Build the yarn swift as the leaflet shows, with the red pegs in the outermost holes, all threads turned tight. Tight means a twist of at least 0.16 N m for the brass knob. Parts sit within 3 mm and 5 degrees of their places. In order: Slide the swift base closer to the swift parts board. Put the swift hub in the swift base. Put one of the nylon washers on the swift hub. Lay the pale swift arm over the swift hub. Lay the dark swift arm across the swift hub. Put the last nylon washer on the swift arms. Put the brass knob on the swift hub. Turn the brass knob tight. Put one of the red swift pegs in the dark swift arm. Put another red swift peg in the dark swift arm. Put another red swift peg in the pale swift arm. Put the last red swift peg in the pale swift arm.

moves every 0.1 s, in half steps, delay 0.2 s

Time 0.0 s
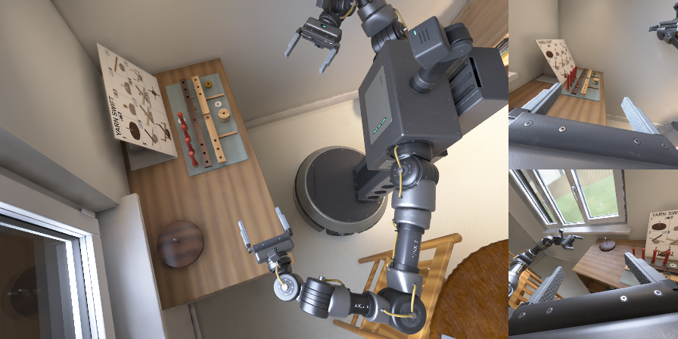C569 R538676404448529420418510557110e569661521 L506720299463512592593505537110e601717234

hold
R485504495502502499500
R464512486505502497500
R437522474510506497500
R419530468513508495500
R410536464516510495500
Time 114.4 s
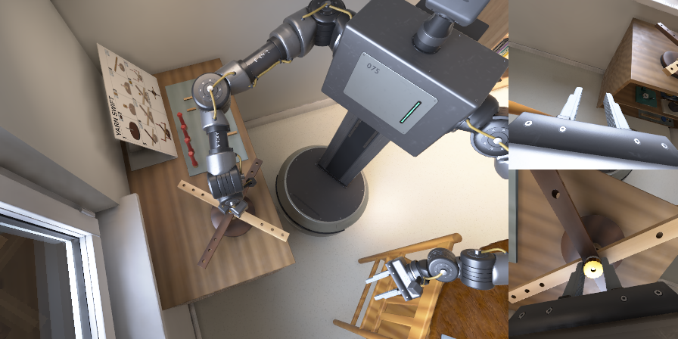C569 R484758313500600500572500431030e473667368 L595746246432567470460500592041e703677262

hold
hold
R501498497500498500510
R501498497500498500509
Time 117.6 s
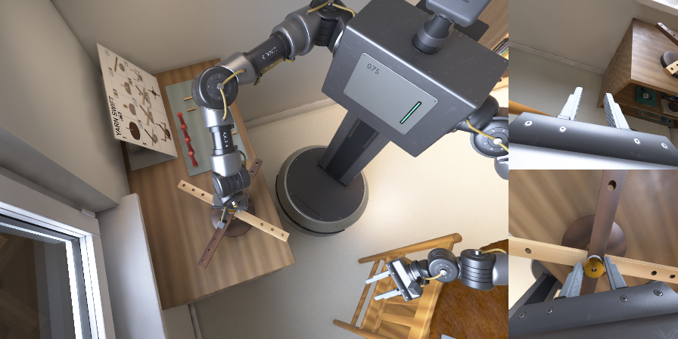C569 R484758312501600500400501494039e476651362 L595746246432567470460500592041e703677262

R500500500500388500500e499500498
R500500500500388500500e499500498
R500500500500390500500
R500500500500406500500
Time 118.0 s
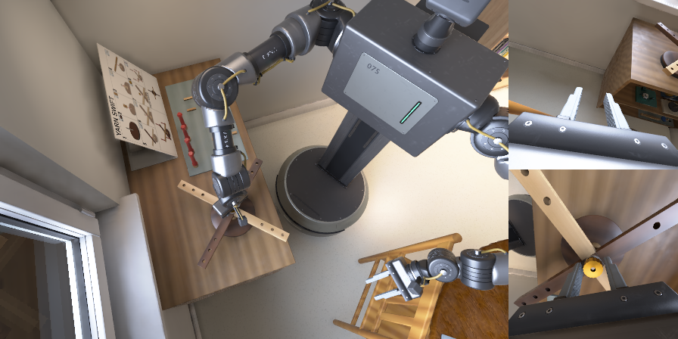C569 R484758313500600501434501425039e477651361 L595746246432567470460500592041e703677262

R500500500500428500500
R501500502500458500500
R500498500
hold
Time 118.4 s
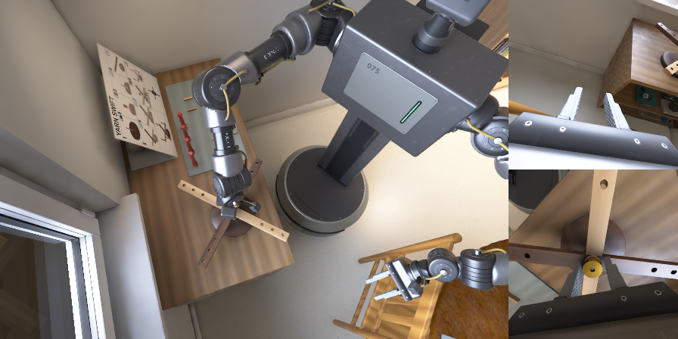C569 R484758312500600501494501400039e478649360 L595746246432567470460500592041e703677262

R500500500500500500481
hold
hold
hold
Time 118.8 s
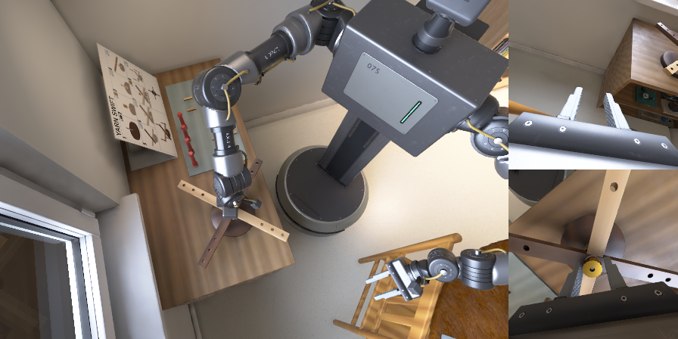C569 R484758312500600501501501400039e478648360 L595746246432567470460500592041e703677262

R501500497499508498500
R501500497499544498500
R501500497500582500500
R501500497500604500500
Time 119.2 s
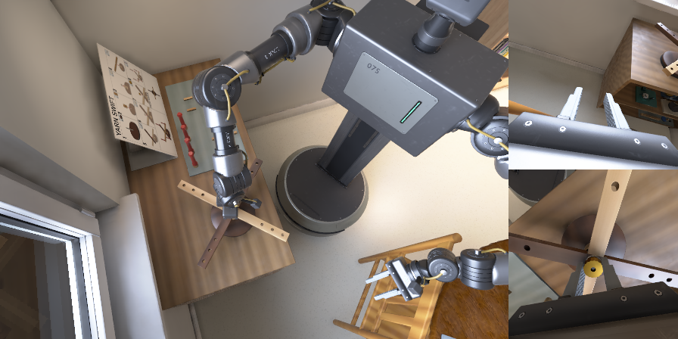C569 R484758313500600501500501400030e478648360 L595746246432567470460500592041e703677262

R501500497500610500500
R501500497500612500500
R501500497498612501500
R501500497498610501500
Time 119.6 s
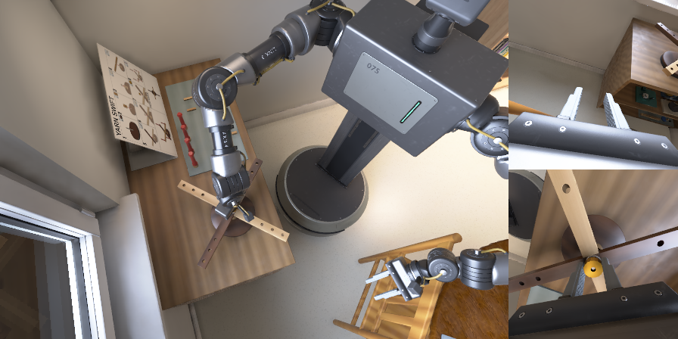C569 R484758313500600501440501420030e476653362 L595746246432567470460500592041e703677262

R502500499500612500500
R502498499500612500500
R502498499498612501500
R502498499498612501500
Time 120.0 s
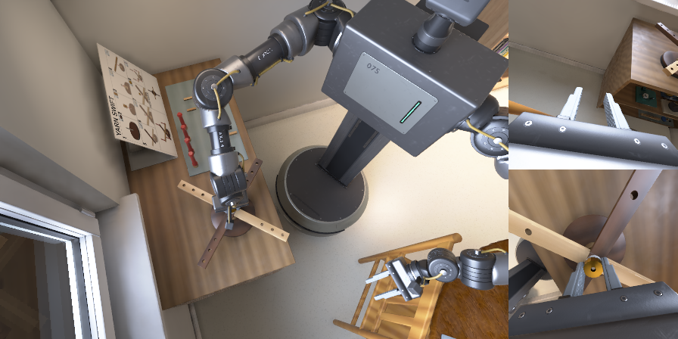C569 R484758313500600501401501485030e474659365 L595746246432567470460500592041e703677262

R502498499500612500500
R502498499500612500500
R502498499500610500500e499506503
R502498499500612500500e500498500
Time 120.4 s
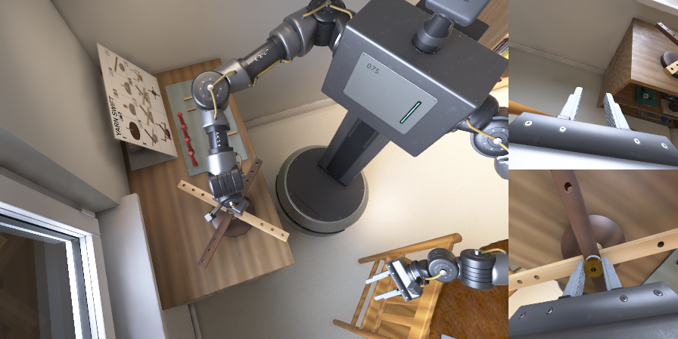C569 R484758313500600500419500558030e473664367 L595746246432567470460500592041e703677262

R502498499500612500500e501496497
R502498499500610500500e500500500
R502498499500612500500e501498497
R501498497500614500500e500500500
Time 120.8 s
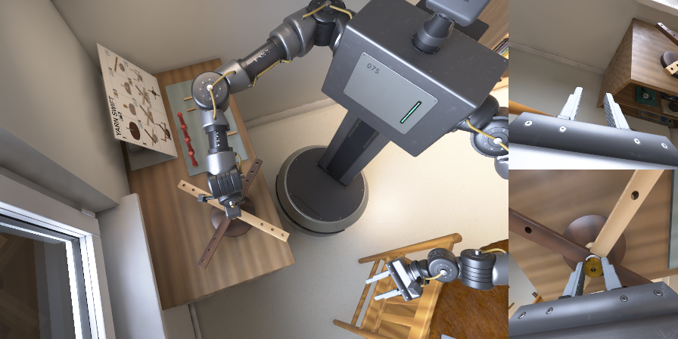C569 R484758313500600500482500598030e473665367 L595746246432567470460500592041e703677262

R499500498500612500500e500498500
R499500498500612500500e501502502
R499500498500610500500e502498499
R502500499498594501500
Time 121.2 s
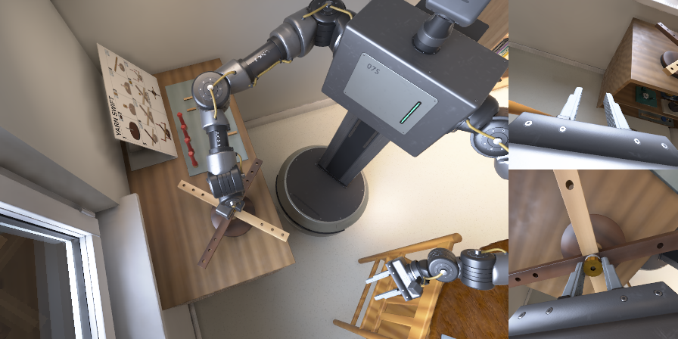C569 R484758313500600500556500583031e473665367 L595746246432567470460500592041e703677262

R500500500498572501500
R498500501500544500500
hold
hold
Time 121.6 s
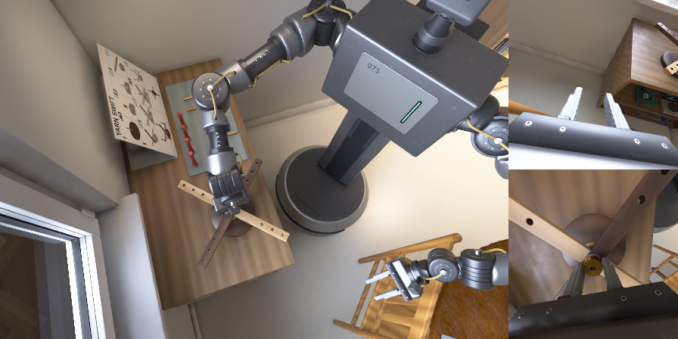C569 R484758312500600499595501532031e473666368 L595746246432567470460500592041e703677262

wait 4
R501500502
hold
hold
hold
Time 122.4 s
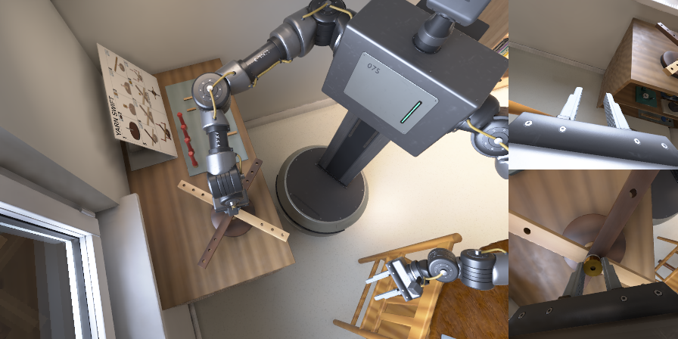C569 R484758312500600500597500525030e473667368 L595746246432567470460500592041e703677262

R501500502500520500500e500486496
R501500502500538500500
R501500502500534500500
hold
hold
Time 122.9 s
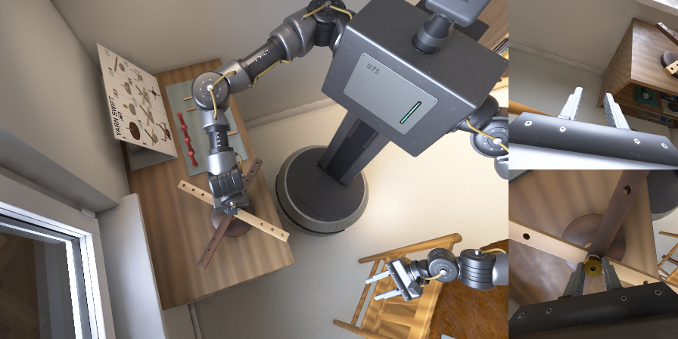C569 R484758313500600500599500514031e473665367 L595746246432567470460500592041e703677262

hold
R501500502500502500510
hold
hold
hold
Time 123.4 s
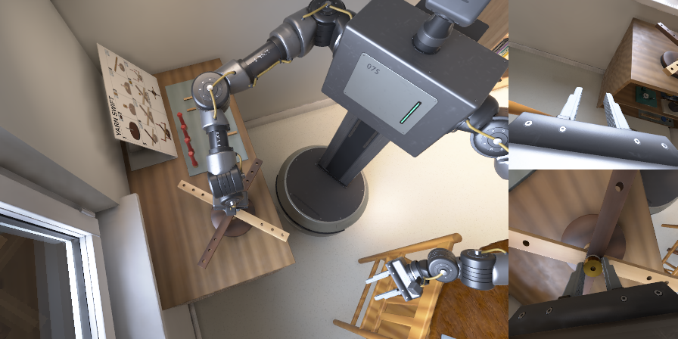C569 R484758313499600500600501507031e473665367 L595746246432567470460500592041e703677262

R500500500500480500500
R500500500500442500500e501480495
R500498500500412500500
R500498500500400500500
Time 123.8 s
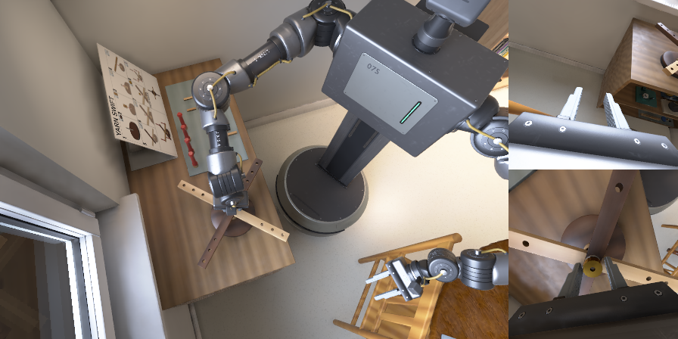C569 R484758313500600500599500511041e473665367 L595746246432567470460500592041e703677262

R500500500500400500500
R500498500500400500500
R500498500500400500500
R500500500500400500500e506474490
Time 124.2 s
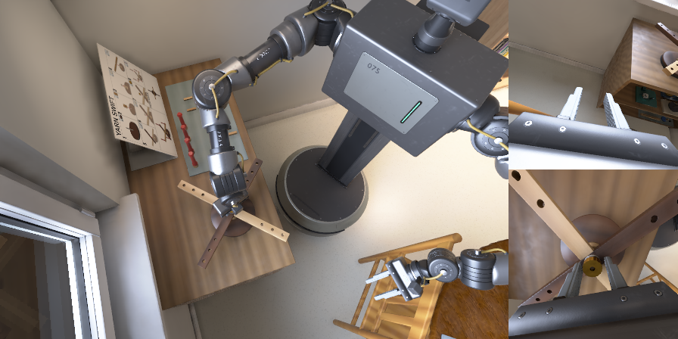C569 R485758313500600500572500569041e474661366 L595746246432567470460500592041e703677262

R500500500500398500500
R500500500500400500500
R500500500500400500500
R500500500500400500500e508472486
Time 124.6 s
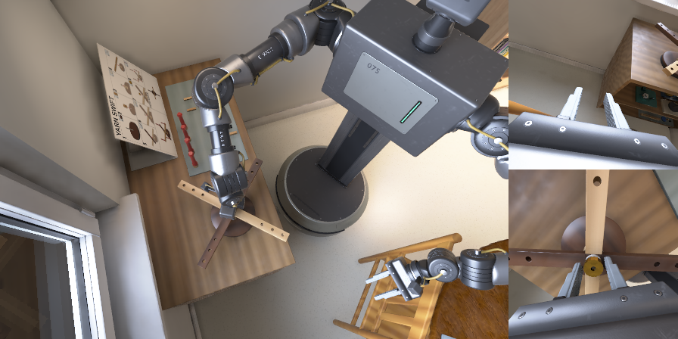C569 R484758313500600500510500600041e475656364 L595746246432567470460500592041e703677262

R500498500500408500500
R500498500500424500500e501494497
R500498500500448500500
R499502503500476500500
